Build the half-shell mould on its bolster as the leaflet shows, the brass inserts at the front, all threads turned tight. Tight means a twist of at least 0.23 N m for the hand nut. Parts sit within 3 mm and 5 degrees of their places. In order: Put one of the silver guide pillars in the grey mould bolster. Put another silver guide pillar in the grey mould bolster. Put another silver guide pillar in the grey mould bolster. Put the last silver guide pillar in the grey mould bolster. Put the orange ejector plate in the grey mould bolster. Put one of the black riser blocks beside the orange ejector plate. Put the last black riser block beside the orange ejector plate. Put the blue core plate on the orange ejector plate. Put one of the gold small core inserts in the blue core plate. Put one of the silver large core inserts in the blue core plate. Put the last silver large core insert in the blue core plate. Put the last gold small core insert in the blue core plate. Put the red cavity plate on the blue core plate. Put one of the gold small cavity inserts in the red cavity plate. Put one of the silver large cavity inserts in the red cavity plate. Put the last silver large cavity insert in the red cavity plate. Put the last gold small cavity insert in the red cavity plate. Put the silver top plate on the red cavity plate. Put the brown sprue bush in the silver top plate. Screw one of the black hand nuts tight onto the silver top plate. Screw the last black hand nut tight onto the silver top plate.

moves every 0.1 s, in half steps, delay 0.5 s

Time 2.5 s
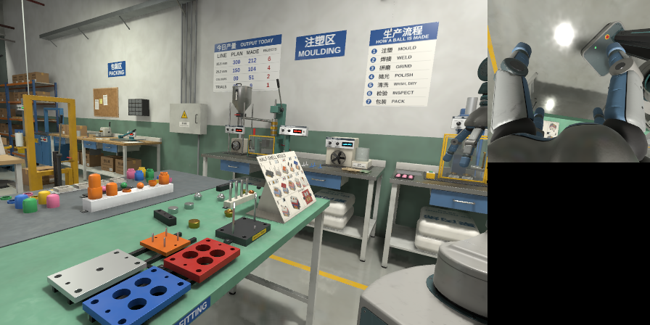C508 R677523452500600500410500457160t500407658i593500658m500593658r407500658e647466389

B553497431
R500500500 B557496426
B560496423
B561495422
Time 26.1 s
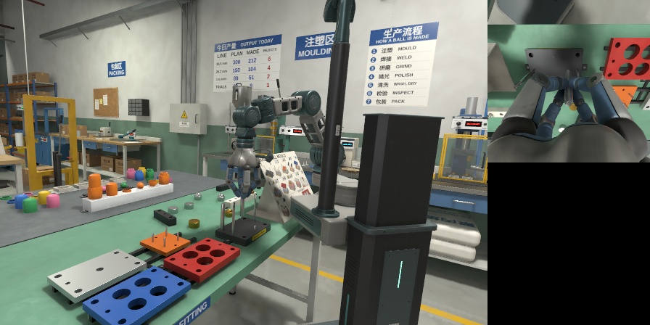C508 R503564474500600501402500478007t500487656i513500657m500513656r486500656e557482518

hold
hold
hold
hold
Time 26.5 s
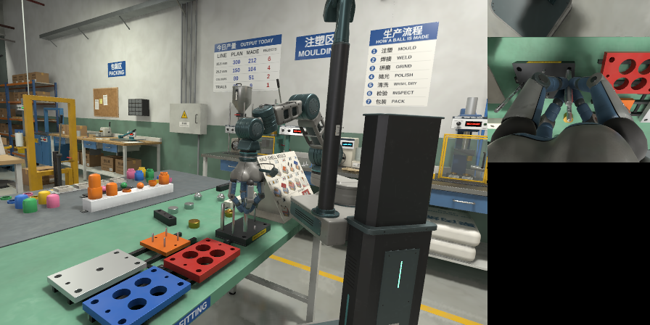C508 R505573469500600501402501478007t500487656i513500657m500513656r486500656e556486514

R500510500500500502500
R500520500
R500524500500500502500
R500520500
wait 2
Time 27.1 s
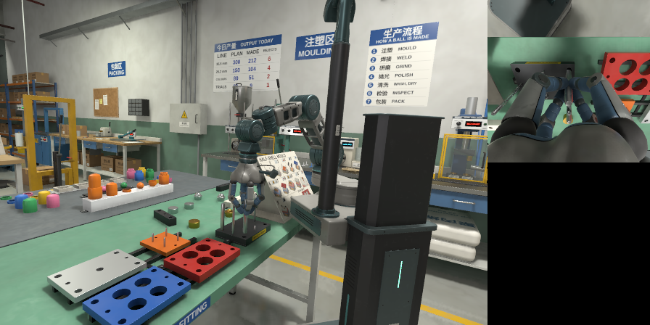C508 R505574469500600500403500478007t500487656i513500657m500513656r486500656e556486514

hold
R500506500
R500514500
R500518500
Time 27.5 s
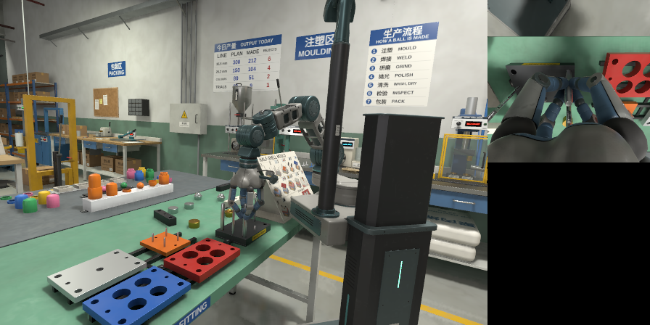C508 R505579469499600500403499478007t500487656i513500657m500513656r486500656e556487514

R500518500
hold
hold
hold
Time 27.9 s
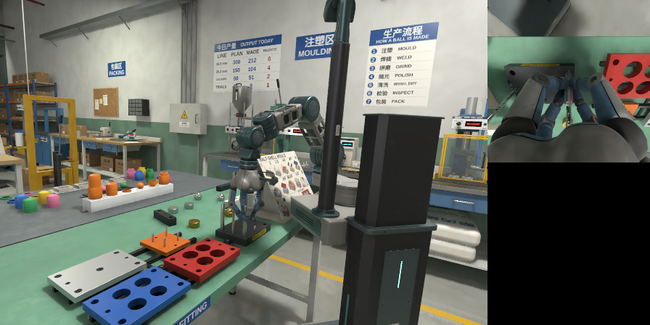C508 R505581469499600500403499478007t500487656i513500657m500513656r486500656e555487513

R500502502t500509495i484500491m500485491r516500491
Rt500499500i501500500m500501500r499500500
Rt500498500i502500500m500502500r498500500
Rt500496500i504500500m500504500r496500500
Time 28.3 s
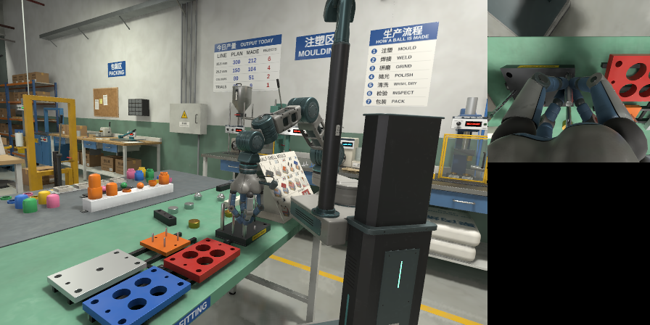C508 R505582469499600500403499478008t500487656i513500657m500513656r486500656e555488513

Rt500493500i508500500m500507500r493500500
Rt500492500i509500500m500508500r492500500
Rt500495501i506500501m500506501r495500501
Rm500503501
R500492498
R500480498
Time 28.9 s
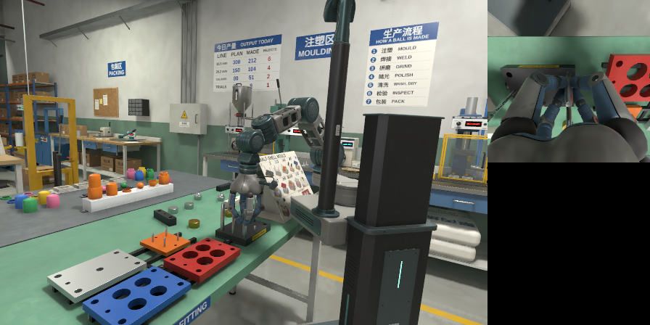C508 R505583469499600500403499478017t500482656i517500657m500518656r482500657e555488513

R502458500
R502436502
R499416504
R497408508
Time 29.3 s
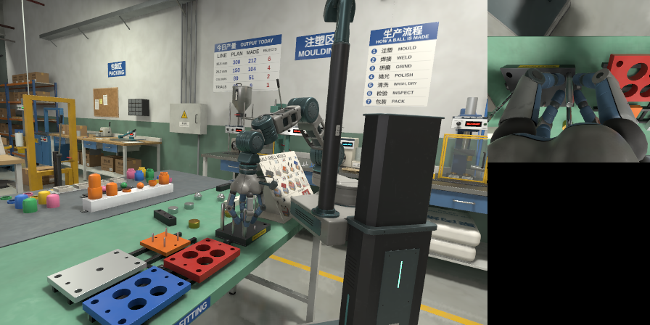C508 R505582469499600500403499478028t500477657i524500658m500523657r477500658e555488513

R495410521
R489416543
R482434566
R474458587
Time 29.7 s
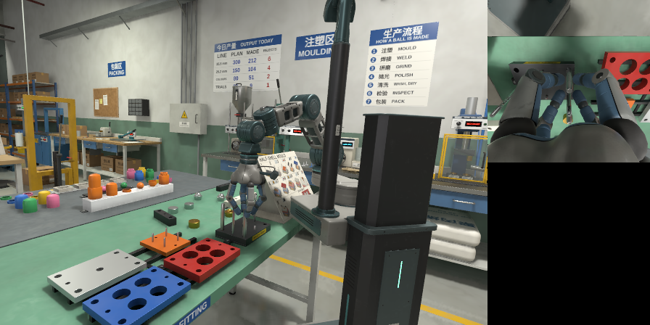C508 R505567470499600500403499478028t500477657i524500658m500524657r477500658e557484516

R472484601e512498540
R471504609
R471514609
R469520609
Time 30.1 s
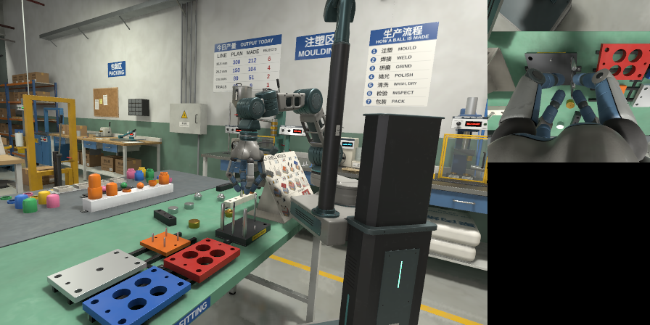C508 R503553478499600500403499478028t500477657i524500658m500524657r477500658e560478522

R469520609
R471520611500500500500
R471518611
R473518611
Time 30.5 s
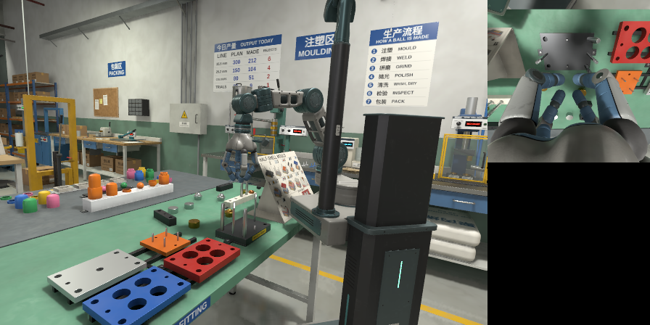C508 R497552499499600500403499478028t500477657i524500658m500524657r477500658e562478531

R477518610
R483520611e490518537
R491518612e494520540
R501518613
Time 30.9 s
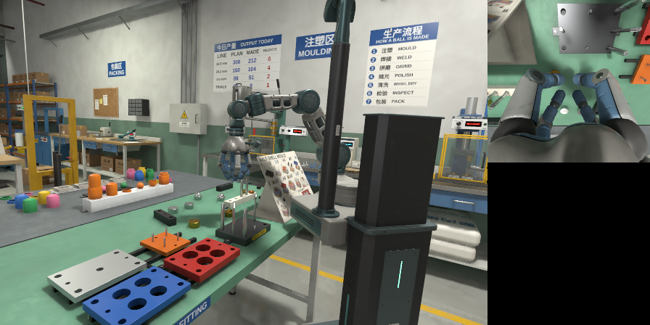C508 R491556522499600499403499477028t500477657i524500658m500524657r477500658e560479539

R509520613
R515520612502500500500
R524518609
R532518606
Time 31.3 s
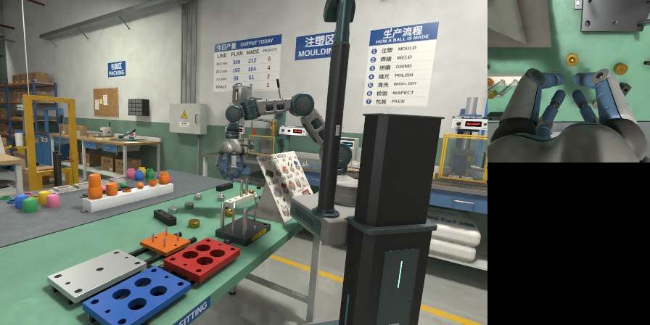C508 R487560548500600499403499477028t500477657i524500658m500524657r477500658e558482547

R537518603500500500500
R538516595
R531514576
R523510550
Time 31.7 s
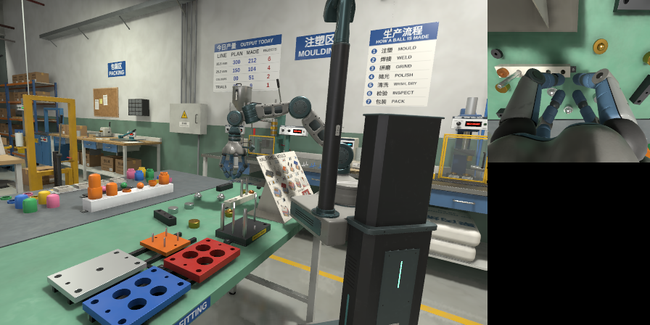C508 R491565571500600500403499477028t500477657i524500658m500524657r477500658e560484556

R512504528
R504500511
hold
hold
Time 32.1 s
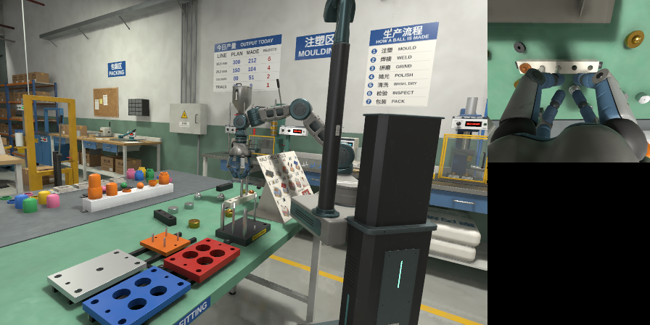C508 R498568589500600499403499477028t500477657i524500658m500524657r477500658e563485564

hold
hold
R500512498
R502528498
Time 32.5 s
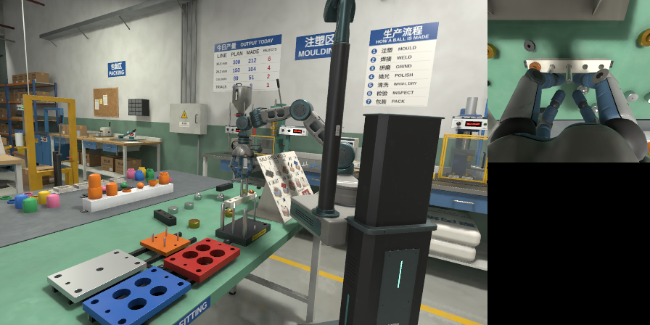C508 R499568592500600499403499477028t500477657i524500658m500524657r477500658e564486565

R502552498502500498500e490520500
R502568498e488530502
R502560498
R502540500
R500518500
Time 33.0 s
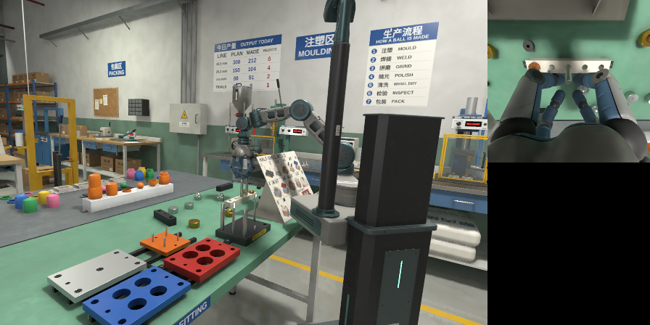C508 R499572591500600500403500477028t500477657i524500658m500524657r477500658e564486565

R500508500
hold
hold
hold
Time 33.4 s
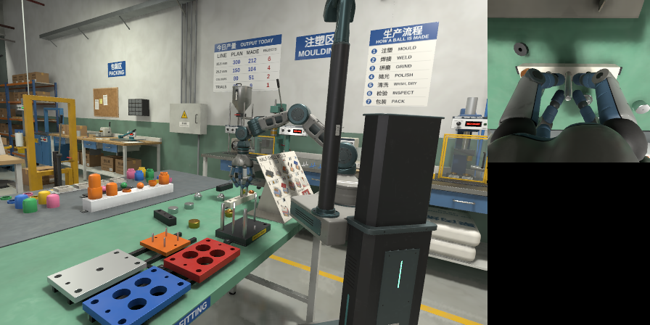C508 R500582591500600501403501477028t500477657i524500658m500524657r477500658e562491566

Rt500511500i488500500m500488500r511500500
Rt500505498i491500496m500492497r508500497
Rt500503500i495500500m500496500r504500500
Rt500504500i495500500m500495500r505500500
Rt500508497i488500495m500489495r512500495
Rt500515492i477500486m500477487r523500486
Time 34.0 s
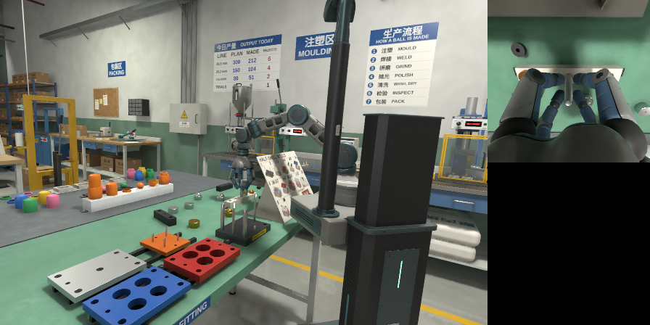C508 R500583591500600501403500477027t500477657i523500658m500523657r477500658e562491566

Rt500519488i471500479m500471480r529500479
Rt500517489m500473481
R500492500m500473481
R500480500
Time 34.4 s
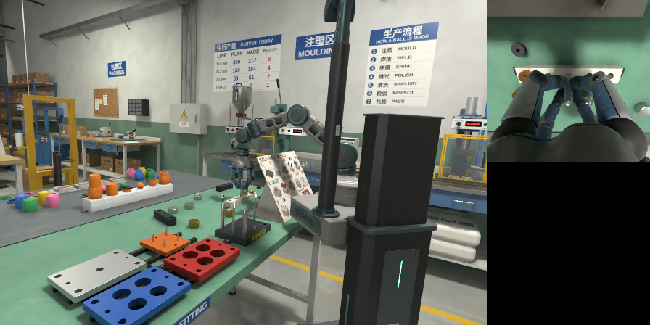C508 R499583591500600501403500477012t500484657i515500658m500515657r485500658e562491566

R500462498t500517490
R498444498
R490442488
R473460467
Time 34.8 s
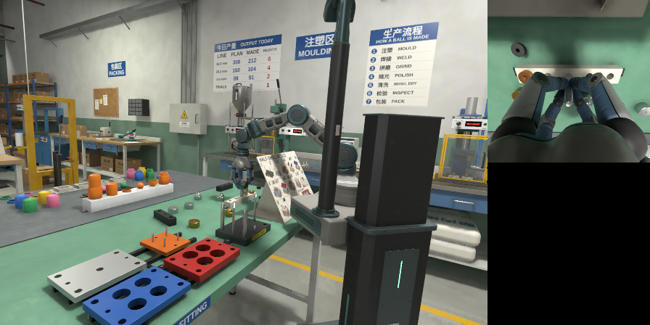C508 R500583591500600501403500477007t500487655i513500656m500513656r487500656e562491566

R454480444
R438490428
R434494419
R435496413
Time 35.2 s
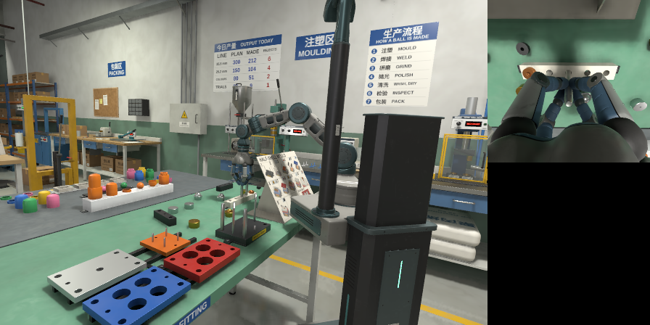C508 R499573590500600501403500477007t500487655i513500656m500513656r487500656e563487565

R445496409
R458494402
R482494396e486500457
R506494394e509492457
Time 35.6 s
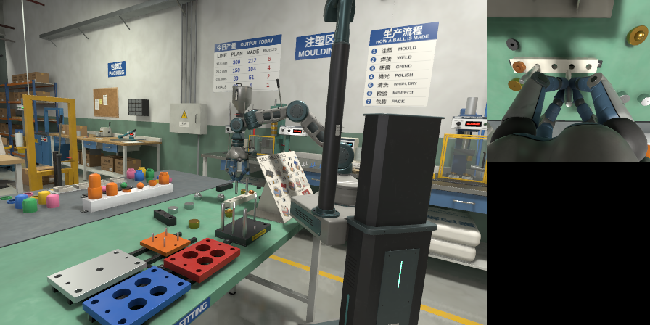C508 R489570579500600501403500477007t500487655i513500656m500513656r487500656e555488559

R530492399e528484462
R549492404
R560494410498500500500
R566494413
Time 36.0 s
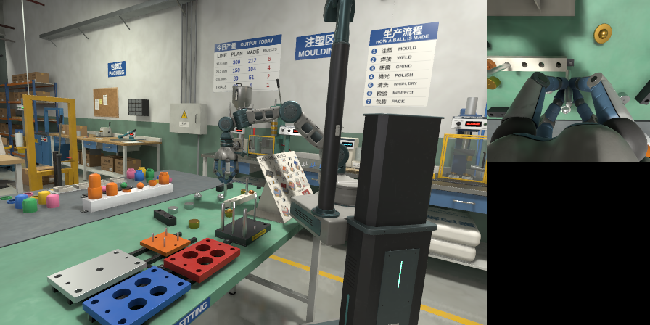C508 R478570559500600501403501477007t500487655i513500656m500513656r487500656e548489551

R566494413
R566494413
R561502422
R552516437
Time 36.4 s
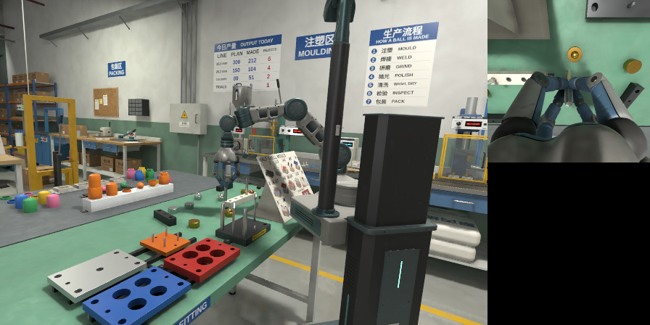C508 R487568536500600501403500477007t500487655i513500656m500513656r487500656e556484543

R535526457
R516528478
R505522495
R500510500
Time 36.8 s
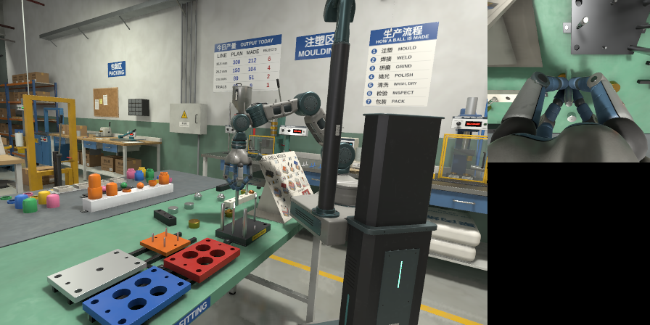C508 R500568519500600501403500477007t500487655i513500656m500513656r487500656e566479537

R500502500
hold
hold
hold
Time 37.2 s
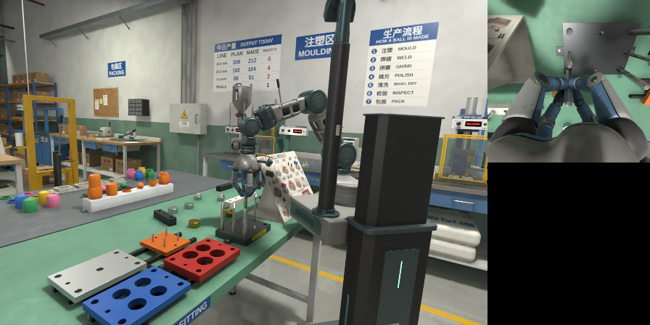C508 R505573513500600500403500477007t500487655i513500656m500513656r487500656e567479534

R500504500500500502500
R500510502501500504500
R500516502501500506500
R500516500501500504500t500516491i472500480m500473481r528500480
R500516500
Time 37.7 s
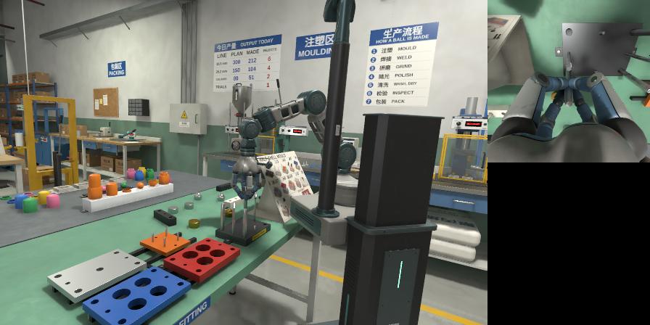C508 R505574513500600500403500477007t500487655i513500656m500513656r487500656e567479534

R500514500
R500508500500500502500
hold
hold
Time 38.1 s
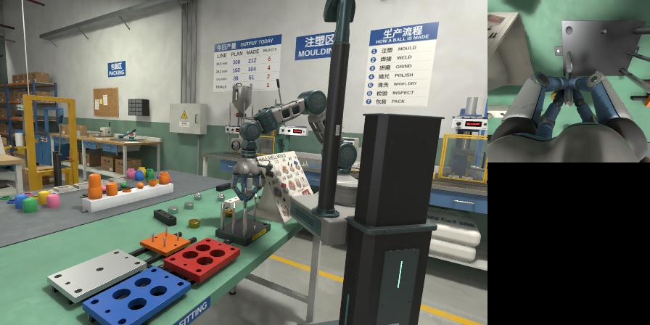C508 R504576513497600501403498477007t500487655i513500656m500513656r487500656e567479534

R502500500
R502490500
R500482500
R500478500
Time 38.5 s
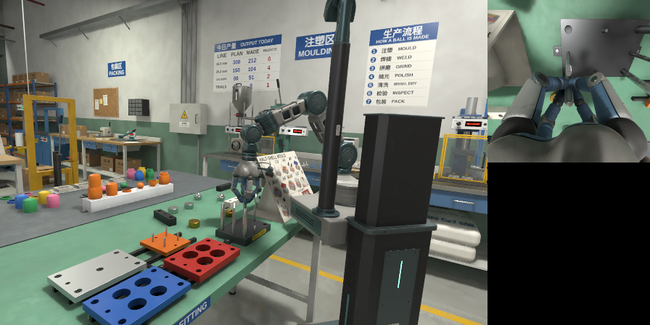C508 R504578513496600501403496477007t500487655i513500656m500513656r487500656e567479534

R500486500
hold
R500498500
hold
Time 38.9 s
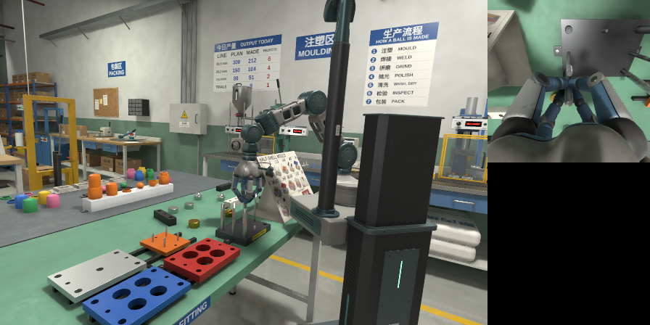C508 R505576513496600501403497477007t500486656i513500656m500513656r487500656e568479534

hold
R500502500498500498500
R500508500499500496500
R500514500499500496500
R500516500496500497500
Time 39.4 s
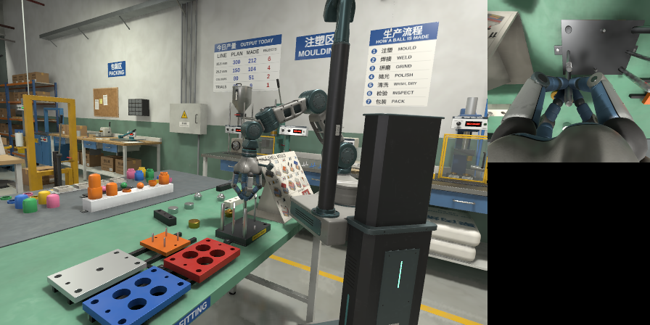C508 R505574513496600501403497477007t500486656i513500656m500513656r487500656e568478534

R500516500
R502512502
R500506500
hold
hold
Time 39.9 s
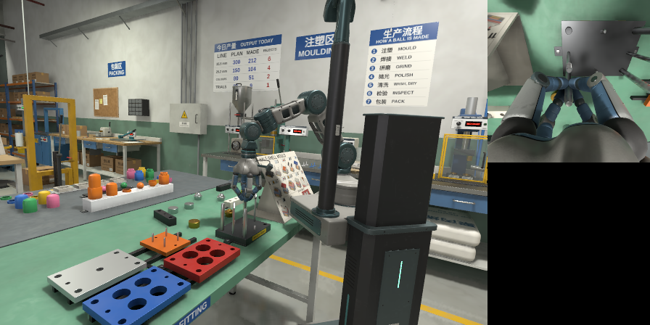C508 R505577513499600499403499477007t500486656i513500656m500513656r487500656e566479534

hold
R502506500e500506498
R502514500e499512496
R500518500
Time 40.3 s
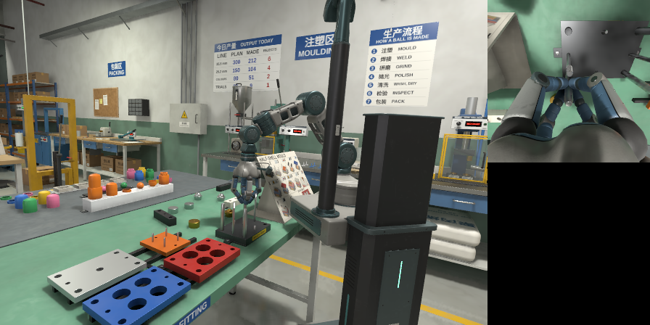C508 R504579513499600499403499477007t500486656i513500656m500513656r487500656e566480534

R500516500
R500510500
hold
R500500500
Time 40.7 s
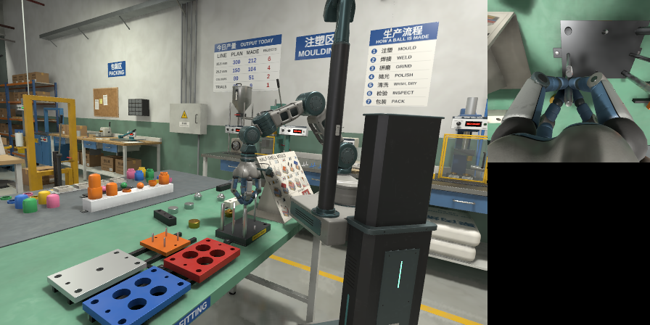C508 R505580513499600499403499477007t500486656i513500656m500513656r487500656e566481534

hold
hold
Rt500508496i485500491m500485491r515500491
Rt500501500i500500499m500500499r501500500
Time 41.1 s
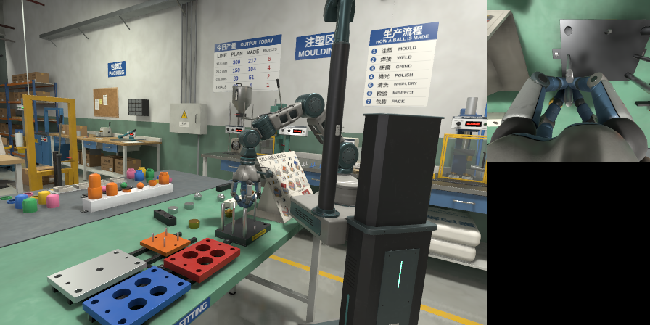C508 R504582513499600499403499477007t500486656i513500656m500513656r487500656e565482534

Rt500498500i502500500m500502500r498500500
Rt500496500i504500500m500504500r496500500
Rt500493500i507500500m500507500r493500500
Rt500492501i508500501m500508501r492500501
Rt500495501i506500501m500506501r494500501
Rt500498501
R500492500r499500500
R500480500
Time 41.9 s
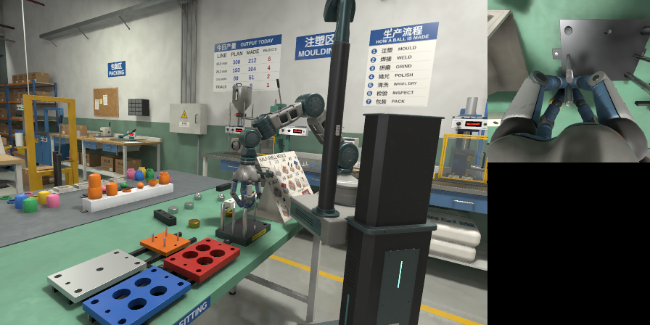C508 R505582513499600499403499477016t500482656i518500656m500518656r482500656e565482534

R500458500
R500434500
R500416500
R500408500
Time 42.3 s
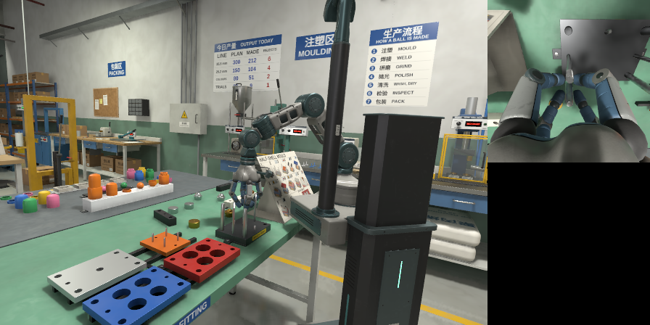C508 R504581513499600499403499477027t500477657i523500657m500523657r477500657e565482534

R483414505
R457428518
R432456536
R419486554502500498500
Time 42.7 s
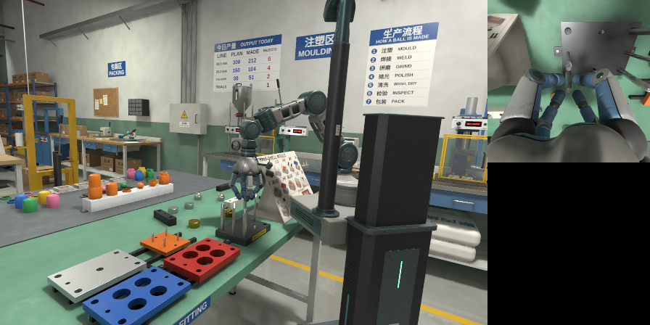C508 R504567513499600499403498477027t500477657i523500657m500523657r477500657e569478535

R434506575
R469514594
R503512610e512506538
R523510615e526504540
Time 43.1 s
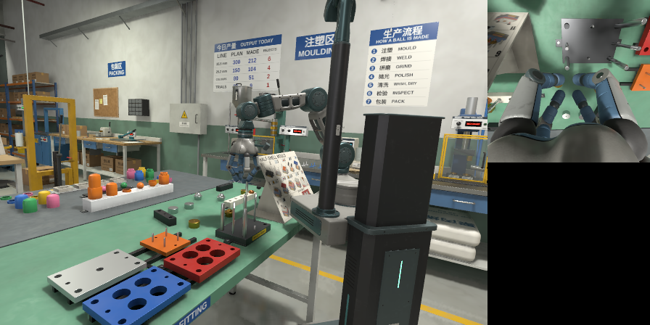C508 R497555516499600499403498477027t500477657i523500657m500523657r477500657e566477538

R527510613e532504539
R527510611
R527510611
R527512611
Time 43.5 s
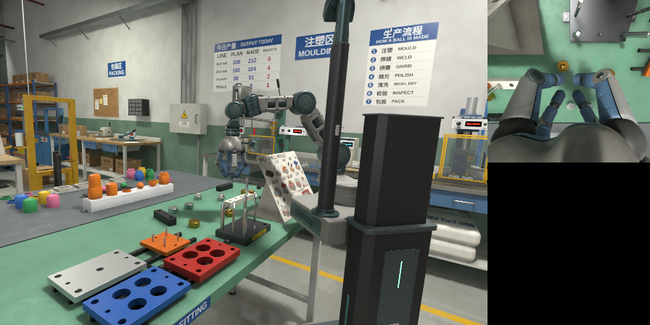C508 R490557538500600499403499477027t500477657i523500657m500523657r477500657e560480543

R527512611502500498500
R529510612
R527510611
R527510611
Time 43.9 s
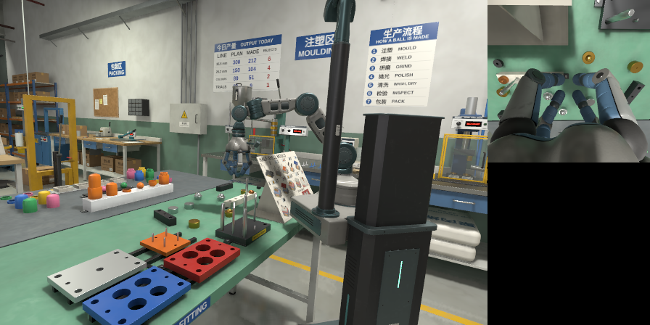C508 R496559561499600499403499477027t500477657i523500657m500523657r477500657e566480552

R526514605
R524518595
R518524568
R509528536
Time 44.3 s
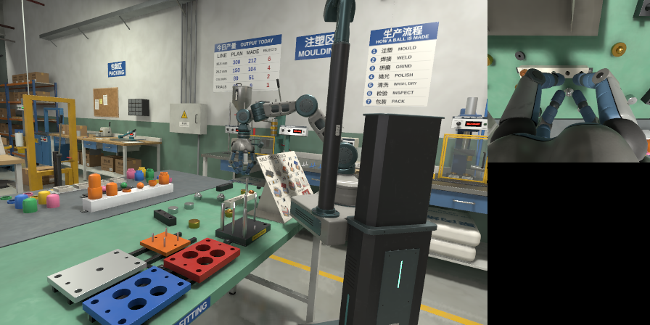C508 R501561581500600500403500477027t500477657i523500657m500523657r477500657e568482560

R502524510
hold
hold
hold
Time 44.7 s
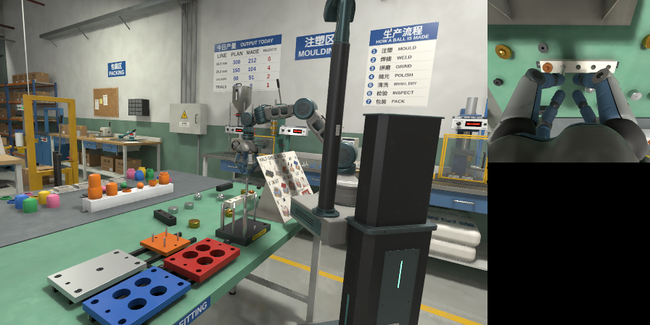C508 R506565601500600500403500477027t500477657i523500657m500523657r477500657e569485568

hold
hold
R500514500
R500530500e493516505
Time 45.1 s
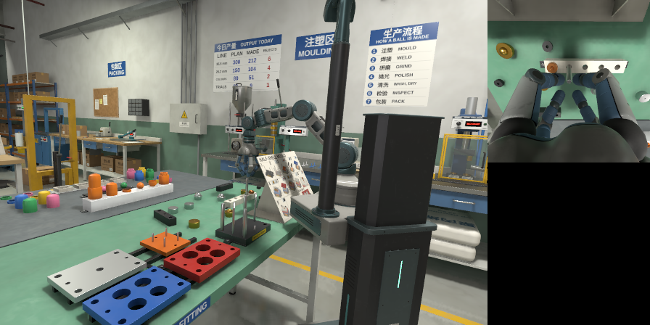C508 R506568602500600500403500477027t500477657i523500657m500523657r477500657e568486569

R500554500e491524507
R500568500e491526507
R500562500
R500542498
R502520500
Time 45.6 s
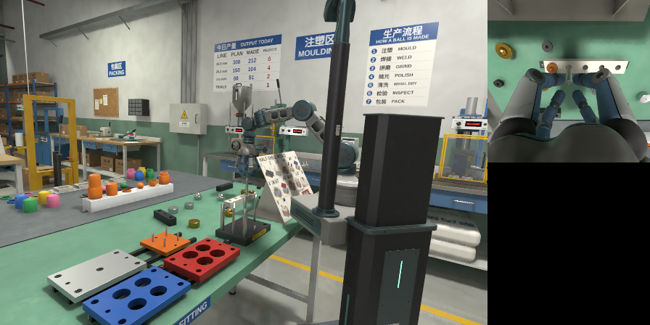C508 R506571602500600500403500477027t500477657i523500657m500523657r477500657e568487569

hold
R500500500
hold
hold
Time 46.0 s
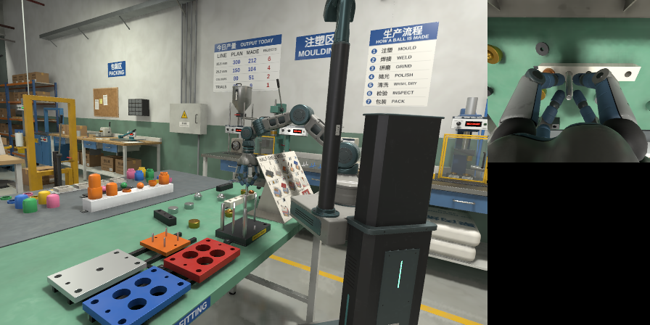C508 R506583602500600500403500477027t500477657i523500657m500523657r477500657e566491571

Rt500511500i489500500m500489500r511500500
hold
Rt500502499i496500499m500497499r504500499
Rt500508495i486500493m500487493r513500493
Rt500514492i478500487m500478487r521500487
Rt500519489i471500481m500471482r529500481
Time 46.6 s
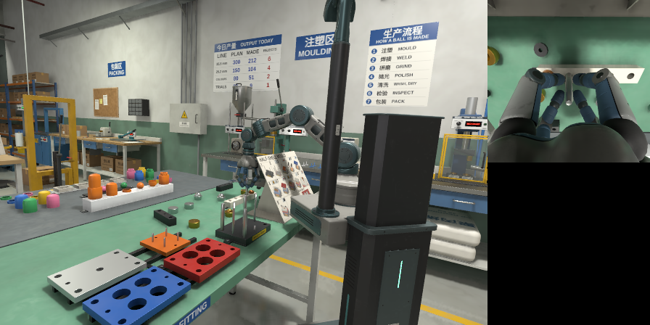C508 R506583602500600500403500477024t500479658i522500658m500522657r478500657e566492571

R500492500t500518489i471500480
R500478500m500472481r528500481
R498458498t500516491i475500483m500476484r525500484
R499436496t500512494i480500488m500481489r519500489
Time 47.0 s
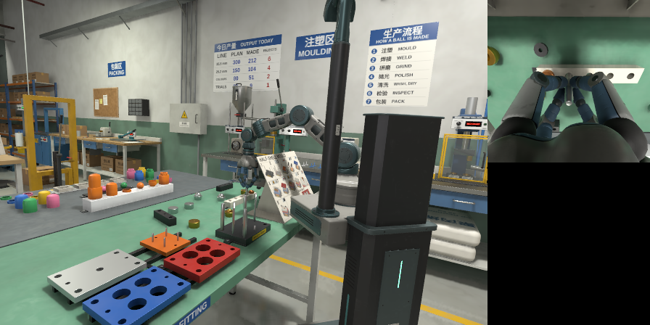C508 R506583602500600500403500477009t500486656i514500656m500514656r486500656e566492571

R492432476498500500500t500513493i479500486m500479487r521500487
R478444446496500499500t500515492i476500484m500476485r524500485
R464458418494500501500t500517490i473500482m500474483r527500482
R460462403492500501500t500518489i472500480m500472481r528500481
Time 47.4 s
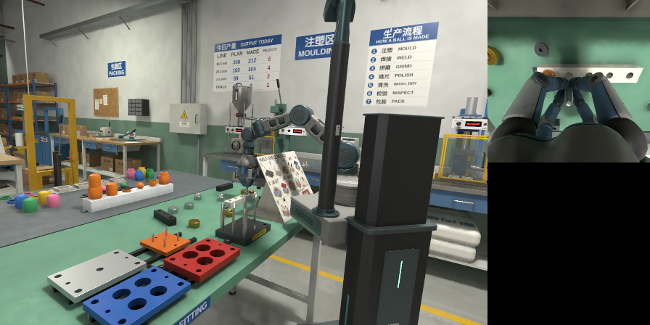C508 R506580602500600500403500477007t500487655i513500656m500513656r487500656e566490570

R461460399492500501500
R459462397492500501500
R457462396491500503500
R461462397490500502500
